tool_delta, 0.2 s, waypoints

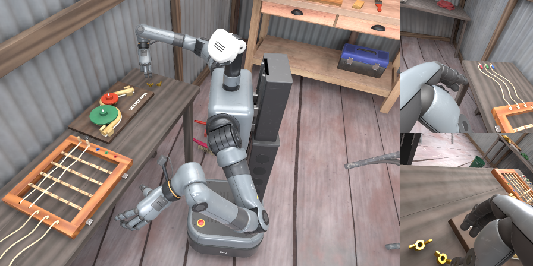R -285 980 1421, 1 100 -1, 6 -1 -100, 44, tips 17 16 123, 26 77 125, 6 77 125, -13 40 67. L -202 801 469, -66 63 41, 44 -13 89, 96, tips 17 13 122, 29 -106 123, 6 -107 125, -18 -107 121. Base. Camera 1077, 1 72 69, 100 -1 0

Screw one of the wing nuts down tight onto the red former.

R500499525500500500499t500500500i500500500r500500499 L500500500 B500500500
